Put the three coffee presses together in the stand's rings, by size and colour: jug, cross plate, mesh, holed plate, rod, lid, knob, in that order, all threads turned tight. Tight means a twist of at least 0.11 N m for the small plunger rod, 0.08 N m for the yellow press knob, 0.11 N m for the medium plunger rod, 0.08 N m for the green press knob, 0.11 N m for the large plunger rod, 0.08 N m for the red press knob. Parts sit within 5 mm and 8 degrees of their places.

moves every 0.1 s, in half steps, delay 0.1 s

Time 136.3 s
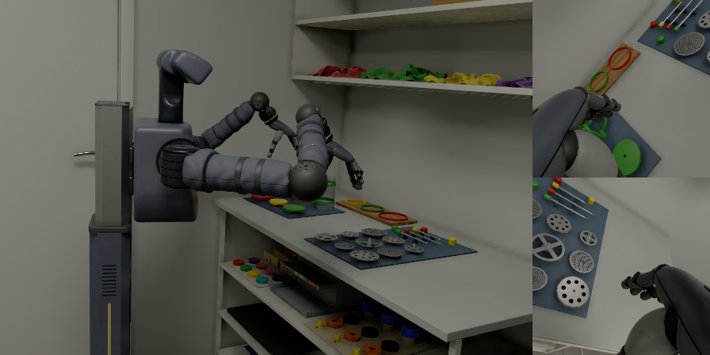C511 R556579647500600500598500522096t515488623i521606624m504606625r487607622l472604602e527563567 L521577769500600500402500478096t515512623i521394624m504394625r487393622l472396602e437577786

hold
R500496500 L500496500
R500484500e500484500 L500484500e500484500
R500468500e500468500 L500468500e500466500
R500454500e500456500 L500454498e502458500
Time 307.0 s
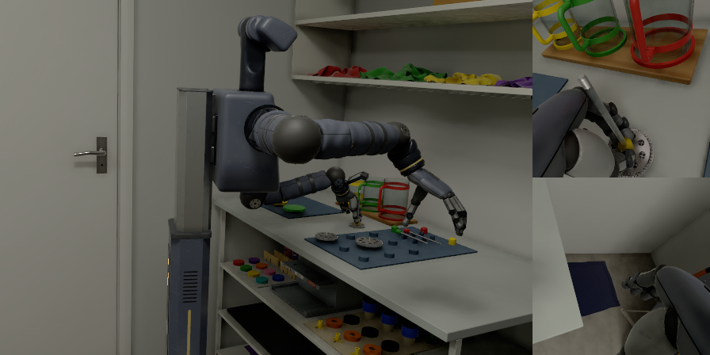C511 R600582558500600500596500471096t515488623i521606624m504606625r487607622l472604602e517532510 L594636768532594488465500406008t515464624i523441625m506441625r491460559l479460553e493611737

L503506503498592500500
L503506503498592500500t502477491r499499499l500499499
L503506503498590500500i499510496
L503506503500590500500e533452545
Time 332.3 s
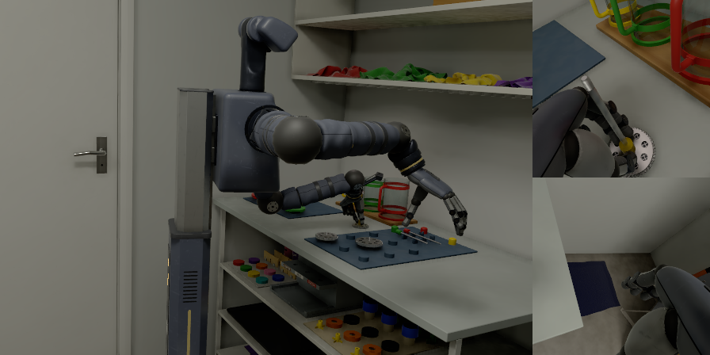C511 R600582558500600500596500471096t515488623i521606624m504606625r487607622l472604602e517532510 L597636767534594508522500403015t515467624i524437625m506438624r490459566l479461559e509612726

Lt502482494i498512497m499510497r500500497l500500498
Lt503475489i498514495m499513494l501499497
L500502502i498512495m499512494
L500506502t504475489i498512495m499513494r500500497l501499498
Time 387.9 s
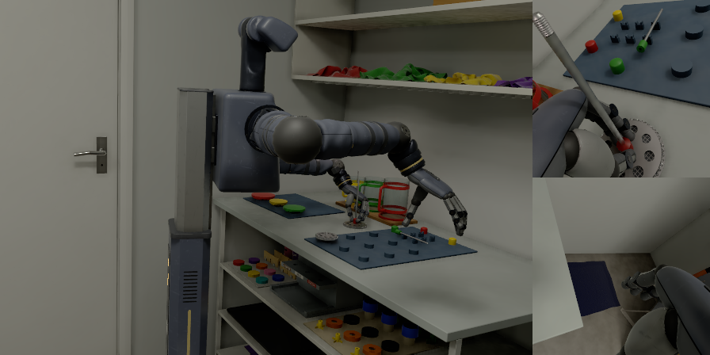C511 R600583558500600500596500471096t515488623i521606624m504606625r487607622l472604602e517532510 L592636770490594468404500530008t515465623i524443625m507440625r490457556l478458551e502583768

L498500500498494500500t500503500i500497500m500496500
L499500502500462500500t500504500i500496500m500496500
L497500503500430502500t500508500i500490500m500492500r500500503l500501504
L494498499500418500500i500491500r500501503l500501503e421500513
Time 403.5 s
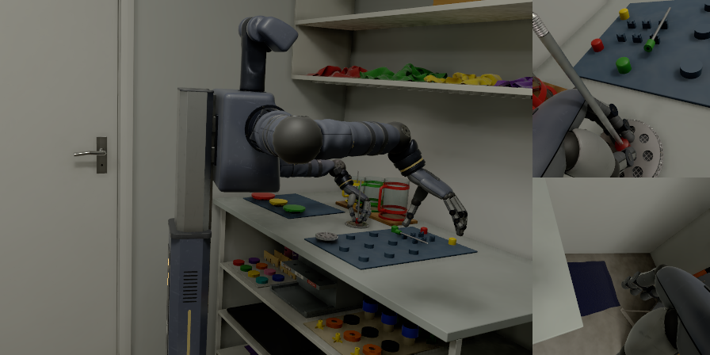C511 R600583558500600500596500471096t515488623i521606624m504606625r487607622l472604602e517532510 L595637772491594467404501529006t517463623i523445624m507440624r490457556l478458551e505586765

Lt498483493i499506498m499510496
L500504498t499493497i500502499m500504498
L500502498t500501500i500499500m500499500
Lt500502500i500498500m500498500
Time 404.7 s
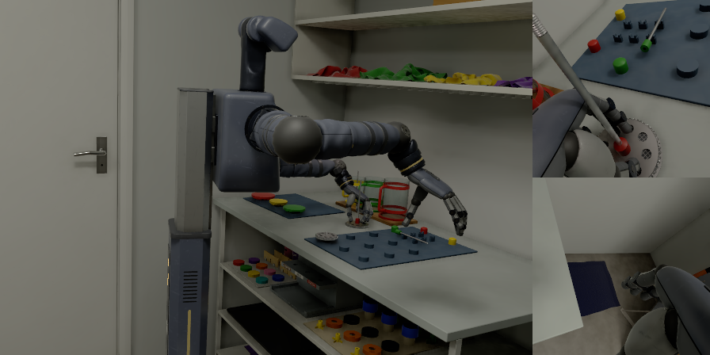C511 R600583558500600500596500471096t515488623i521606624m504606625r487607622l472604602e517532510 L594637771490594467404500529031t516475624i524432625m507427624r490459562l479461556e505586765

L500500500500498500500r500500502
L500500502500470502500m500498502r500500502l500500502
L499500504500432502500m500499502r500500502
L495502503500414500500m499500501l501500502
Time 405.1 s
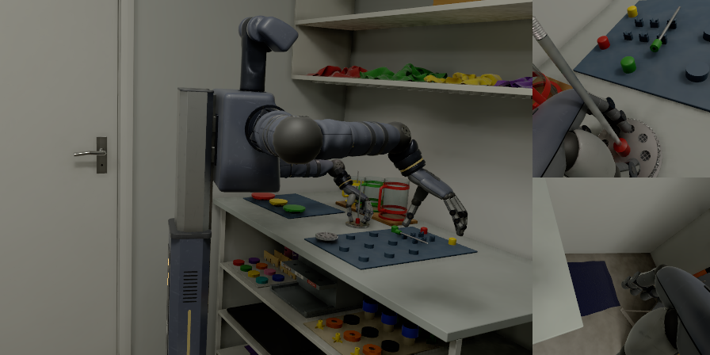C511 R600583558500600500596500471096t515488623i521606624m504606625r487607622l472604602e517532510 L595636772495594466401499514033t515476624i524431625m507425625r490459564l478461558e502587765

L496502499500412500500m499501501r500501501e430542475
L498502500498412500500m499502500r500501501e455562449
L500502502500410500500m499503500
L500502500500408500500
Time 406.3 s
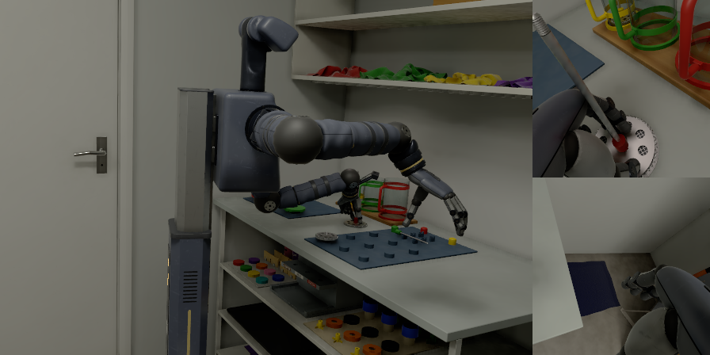C511 R600583558500600500596500471096t515488623i521606624m504606625r487607622l472604602e517532510 L595636772534594507521499402031t515476624i524431625m506430625r490460566l479461560e506612729

hold
hold
hold
Lt500495500i500503500m500505500
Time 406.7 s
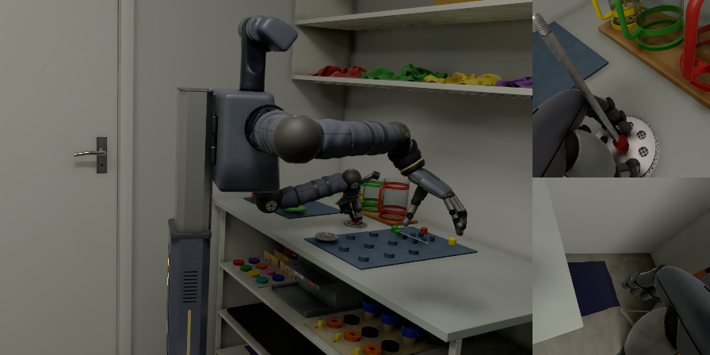C511 R600582558500600500596500471096t515488623i521606624m504606625r487607622l472604602e517532510 L595636772534594507522500402030t515476624i524431625m506431625r490460566l479461560e507612728

Lt500488500i500510500m500500501
Li500510500m500499500
Lt500496500i500506500
Lt500497500i500504501
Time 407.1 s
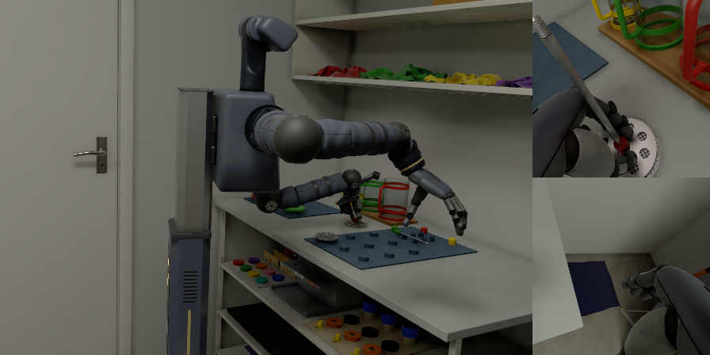C511 R600582558500600500596500471096t515488623i521606624m504606625r487607622l472604602e517532510 L595636772534594507522500402015t515466624i524439625m506431625r490460566l479461560e507612728

Lt500497499i500501500m500504499
Lt501488496i499505498m500509498r500500498l500500498
Lt502478491i498510496m500514496r500500497l500500497
Lt503476489i498511495m499513495l501500497
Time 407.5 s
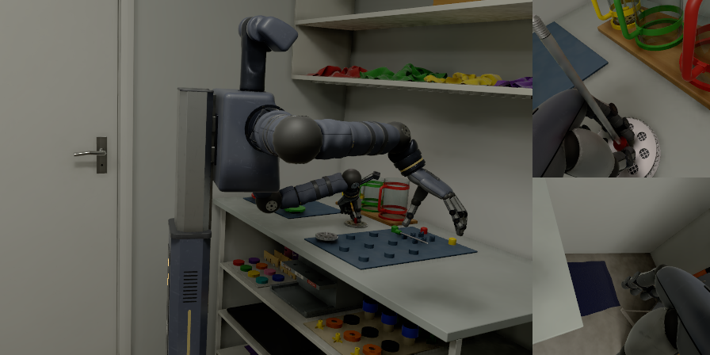C511 R600583558500600500596500471096t515488623i521606624m504606625r487607622l472604602e517532510 L595636772534594507522500402007t516461623i523443624m506435624r490460565l479461559e507612728

Lt502482492i499507497m499511496r500500497l501499497
Lm500512496r500500497
L498504500t501483493i499503499l500500498
L496506501500510500500t501482492i499504499m500513495r500500497l500500498
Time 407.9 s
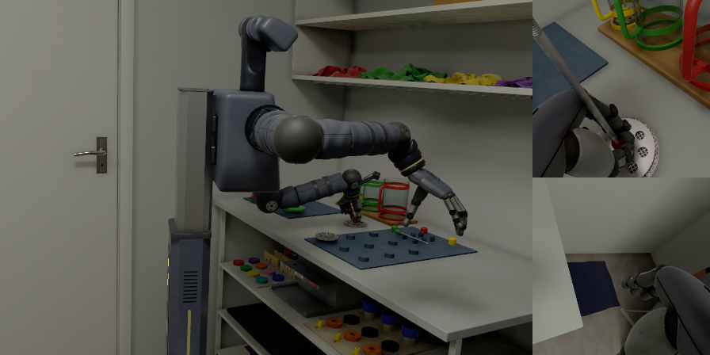C511 R600583558500600500596500471096t515488623i521606624m504606625r487607622l472604602e517532510 L595636772534594507522500402003t517458622i523447623m506435625r490460561l479460555e507612728

L497506503500542500500m499514495l500500498
L497504507500576500500t500484493i499504499m499513496r500499497l500499498e427494565
L499504506500592500500t500481491i499505498m500513495l500499498
L501504506498594500500t499479490r500499498
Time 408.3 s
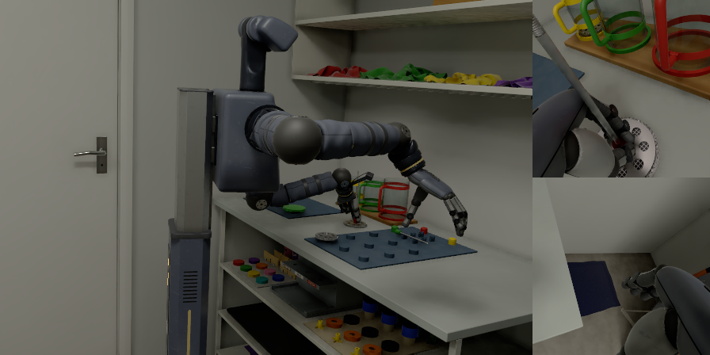C511 R600583558500600500596500471096t515488623i521606624m504606625r487607622l472604602e517532510 L595636772534594495484501401002t518459623i523446624m505437624r490460558l478460553e499612735

L503504505498594500500t498480491r500499498
L505504505498594500500l500499499
L503506503498592499500t498481491r500499499
L503506503498590499500
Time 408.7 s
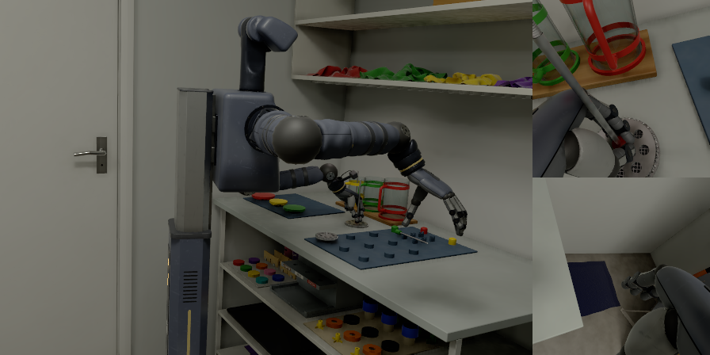C511 R600583558500600500596500471096t515488623i521606624m504606625r487607622l472604602e517532510 L595637772521594474424499435002t518459623i523447623m506437624r490459556l478459551e487602753

L505504503500588500500t497481491i499503498m500511496r499498499
L507504504500586500500
L507506504498588500500
L506504501498588499500
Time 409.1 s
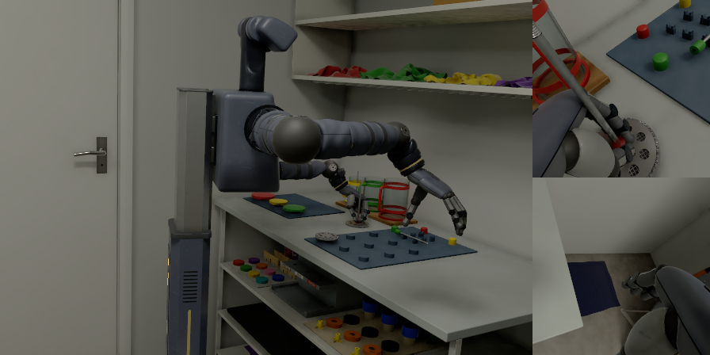C511 R600582558500600500596500471096t515488623i521606624m504606625r487607622l472604602e517532510 L595637773501594467400499494002t518458622i523446623m505436624r490457556l478458551e493591764

L505502497498562499500t497479490i499505499m500512496
L503502497498528499500
hold
Lt496480491i499504498m500513495
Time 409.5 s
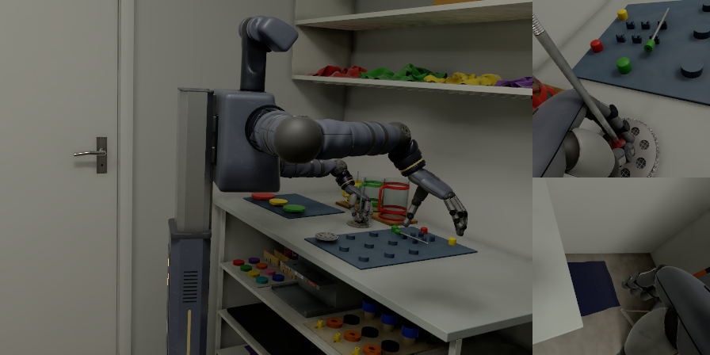C511 R600583558500600500596500471096t515488623i521606624m504606625r487607622l472604602e517532510 L595637773490594467405501530002t517458622i523447624m505436624r489457556l478458551e507586764

L500504500500500502500t497484493i499503499m500512496
L500504500t499493497i500501499m500505498
Lt501500500i500499500m501500500
Lt500502500i500498500m500498500
Lt500503500i500497500m500497500
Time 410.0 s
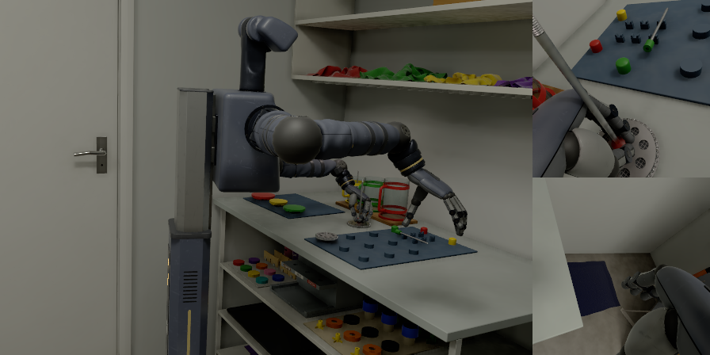C511 R600583558500600500596500471096t515488623i521606624m504606625r487607622l472604602e517532510 L595637772490594467405500530004t517459623i523446623m505435624r489457556l478458551e508586764

Lt500504499i500496500m500496500
Lt499512501i501488501m500491501r500502504l501502502
Lt498512502i500487502m501489502l501502503
Lt498510502i500491502m501488503r500502507l501502506
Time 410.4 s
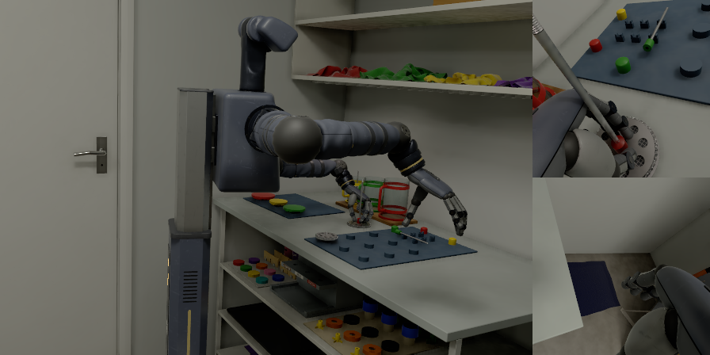C511 R600583558500600500596500471096t515488623i521606624m504606625r487607622l472604602e517532510 L595637772490594467405500530018t517467623i524437624m505431623r490458557l478459552e508586764

Lt499506501m502489503r500500504
Lr500500503
L500502500m501492502r500500502l500500502
L500500500500498500500r500500502l500500502
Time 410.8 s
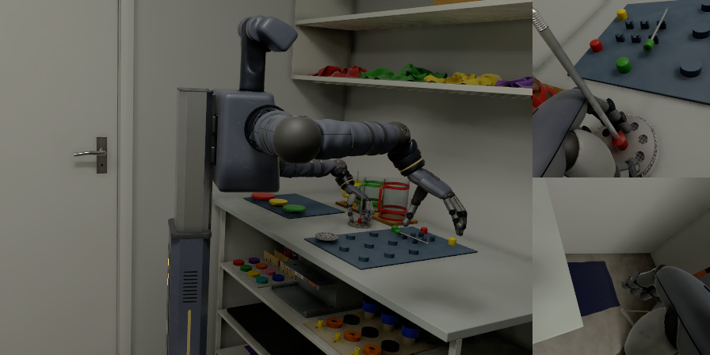C511 R600582558500600500596500471096t515488623i521606624m504606625r487607622l472604602e517532510 L595636773490594467405500530033t515475624i523431626m507424625r490459563l479461557e508586764

L502502500500468502500r500500502
L500502502500430502500r500500502
L499502502500414500500i500499500m499498501l501500501
L498502500500412500500m499500501r500501501e432546473
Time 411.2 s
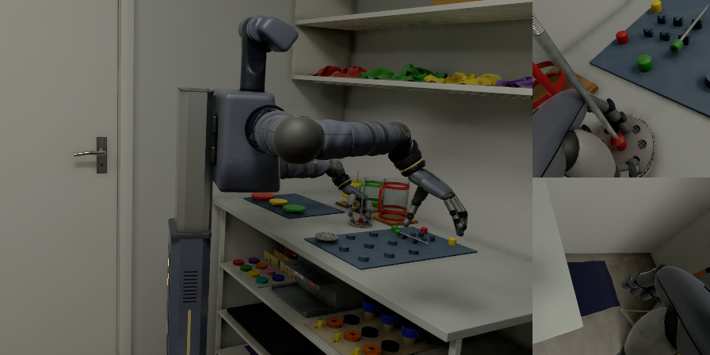C511 R600583558500600500596500471096t515488623i521606624m504606625r487607622l472604602e517532510 L596636773501594466400500497036t515475624i523431626m508419626r490459565l478461559e499589765

L500502502500410500500m498501500e457562449
L502502501500410500500m498502500
L502502500500410500500m498502500
L500502498500406500500m499503500
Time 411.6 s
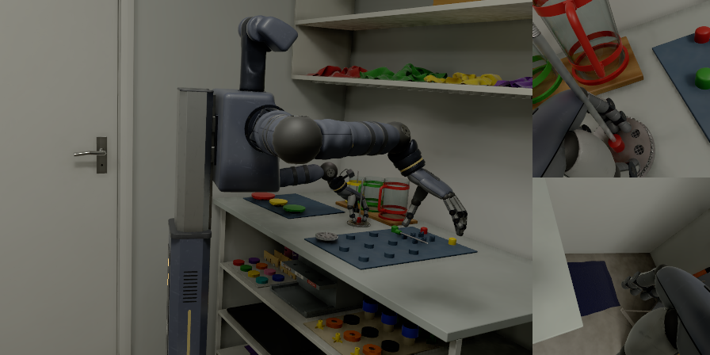C511 R600583558500600500596500471096t515488623i521606624m504606625r487607622l472604602e517532510 L597636773522594473423500437035t515476624i523430626m506421626r490460566l479461560e489599757

L496500499500404500500
L497500497500406502500m499502500
L501500496500406502500m500502500
L501500494500406500500
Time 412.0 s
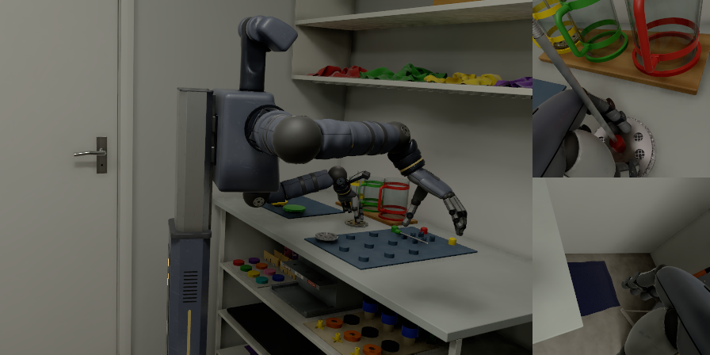C511 R600582558500600500596500471096t515488623i521606624m504606625r487607622l472604602e517532510 L596636773534594493481499402034t515476624i523430626m506424626r490460566l479461560e496610739

L501500494500428500500
L501500496500466502500
L500500500
Lm500500499
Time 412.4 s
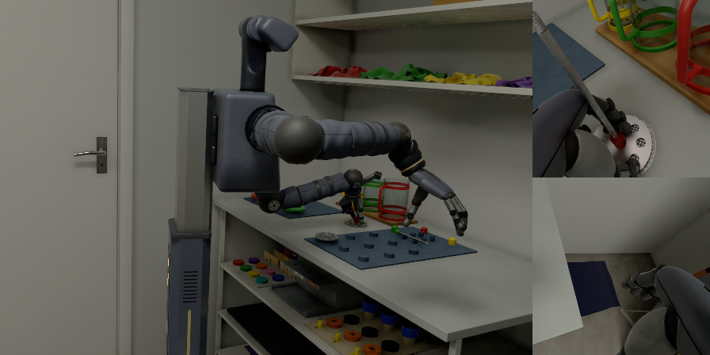C511 R600583558500600500596500471096t515488623i521606624m504606625r487607622l472604602e517532510 L597636773533594507522500402033t515476624i523430626m506424626r490460566l479461560e509612727

hold
hold
Lt500495500i500506500m500505500
Lt500489500i500512500m500511501
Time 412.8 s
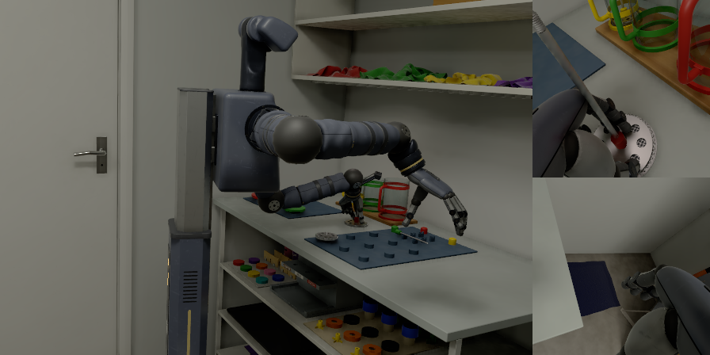C511 R600583558500600500596500471096t515488623i521606624m504606625r487607622l472604602e517532510 L597636773533594507522500402033t515476624i523430626m506425625r490460566l479461560e509612727

Lt500492500i500507500m500505501
Lt500493498i500504498m500502499r500500499l500500499
Lt501487495i499504497m500503497r500500497l500500497
Lt503474489i498514495m500514495
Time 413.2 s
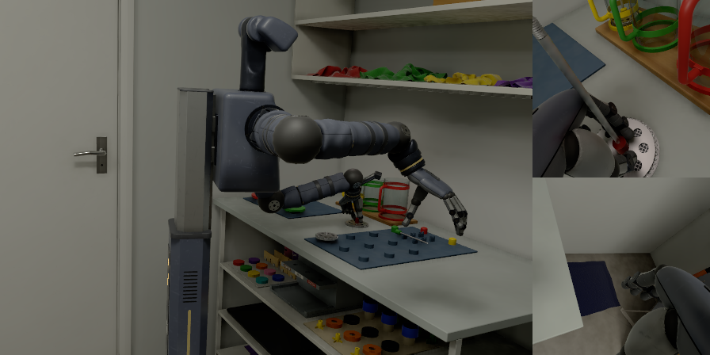C511 R600582558500600500596500471096t515488623i521606624m504606625r487607622l472604602e517532510 L597636773533594507522500402015t515465624i523440625m506431625r490460565l479461559e509612727

Lt503476490i498514496r500500497
Lt502482492i499510497m499513496r500500497l501499497
Lt501486494
L498504500t500493497i500502499m499509497r500500497
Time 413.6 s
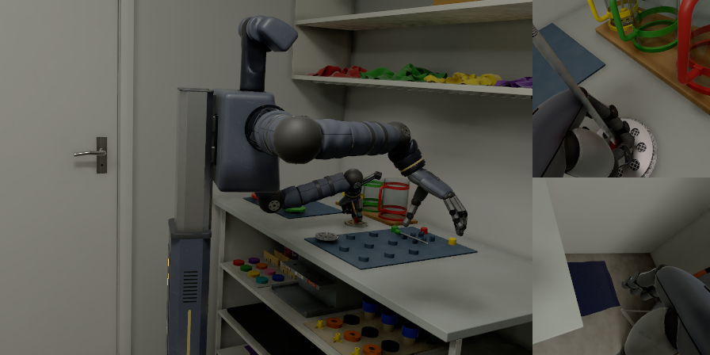C511 R600583558500600500596500471096t515488623i521606624m504606625r487607622l472604602e517532510 L597636773533594507522500402000t516456621i523448623m506434624r490460562l479460555e509612727

L497506503500508500500t501488495i499503499m500509497r500499497l500500498
L497504505500542500500t501490496i499502499m500508497l500500498
L497504507500576500500t501487494i499504498m500508497r500499497l500499498e424498561
L498504509500590498500t501485493i499506498m500509497l500499498
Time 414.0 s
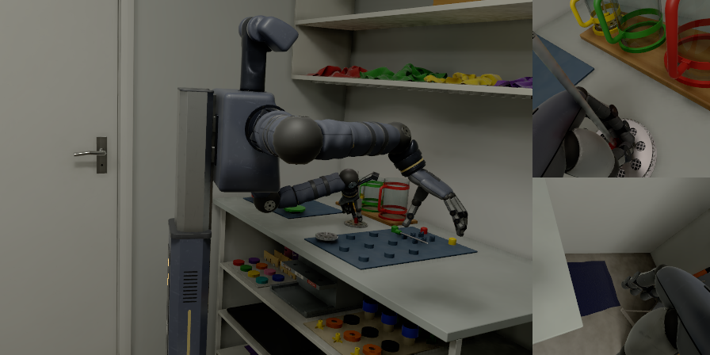C511 R600583558500600500596500471096t515488623i521606624m504606625r487607622l472604602e517532510 L597637773534594501501500400000t517456621i523447623m506436624r490459558l479460553e505612730

L500502508498594499500t501483492i499507497m500509497r500499498
L501502506498594500500l500499499
L503504503500594500500t501484493i498509497m500508498r500499499
L503502503500592500500r500498499
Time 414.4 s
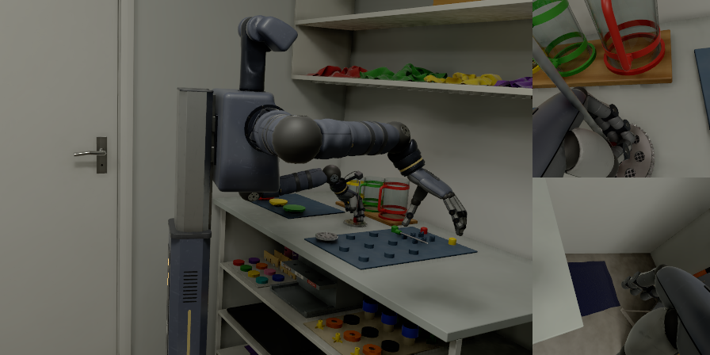C511 R600582558500600500596500471096t515488623i521606624m504606625r487607622l472604602e517532510 L597637773526594478437500422000t517453620i524446624m506442622r490458556l478459551e491606747

L501502506500590500500t501488494
L502502508500590500500t501491496i498510497m500502500
L503502505500590500500t500496499i498507498m500499501
L507502503500590500500t500500501i499505499m500497502
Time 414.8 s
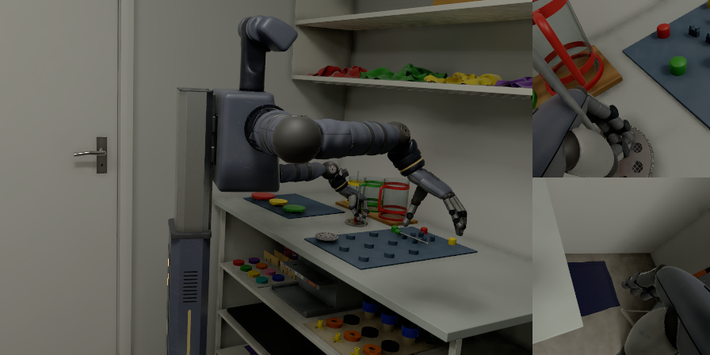C511 R600582558500600500596500471096t515488623i521606624m504606625r487607622l472604602e517532510 L596637774507594467402499479000t516452620i524446625m506445622r490457556l478458551e492594762

L506502501500588500500t499503501i499501499m500496502
L504500499500558498500t498511503i500497500m500498503r500503510l501503508
L502500500500522498500t498512503m501498504
Lt498512503m501498504
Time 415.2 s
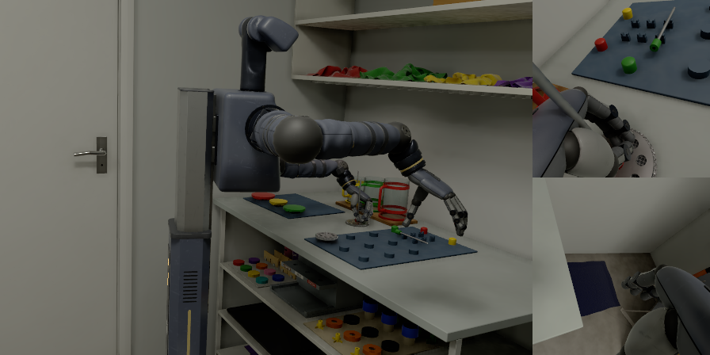C511 R600583558500600500596500471096t515488623i521606624m504606625r487607622l472604602e517532510 L597637774490594466404501529000t516458622i523444625m506444623r490459560l479460555e510586763

Lt498509502r500500502
L498504500502500501500m500496503r500500501l500500501
Lt499500500
L500500500500500500500t500497499
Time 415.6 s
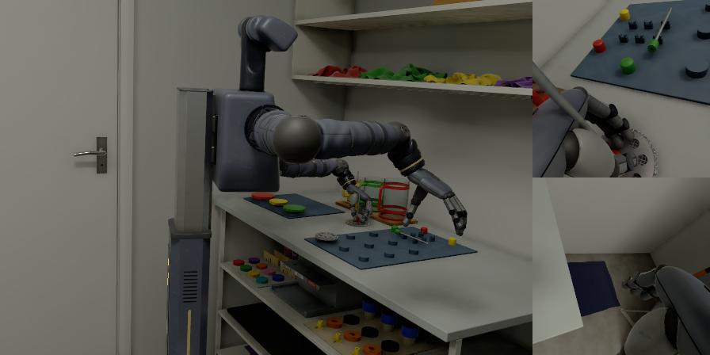C511 R600582558500600500596500471096t515488623i521606624m504606625r487607622l472604602e517532510 L597636774490594467405500530011t515468625i523443625m506444625r490460565l479461559e511586763

Lt501496499m500496502
hold
Lt500498500m500496501
Lt500498500
Lt500499500i500499500m500495501
L502496500t500509500i500490500m500486500
